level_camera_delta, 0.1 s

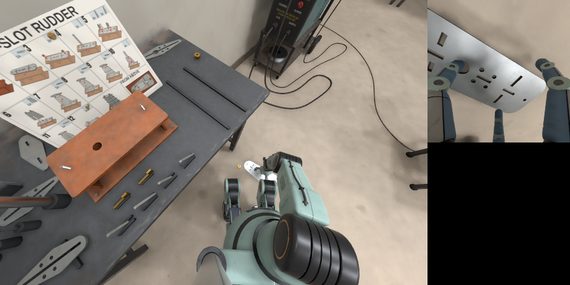R 423 1215 201, 14 99 -9, 86 -17 -48, 138, tips 0 -74 148, 68 39 147, -68 39 147. Base. Camera 1242, 0 93 37, 100 0 0

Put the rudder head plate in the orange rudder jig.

R499501504501501499504t500480493i500500500m500500500 B505503500
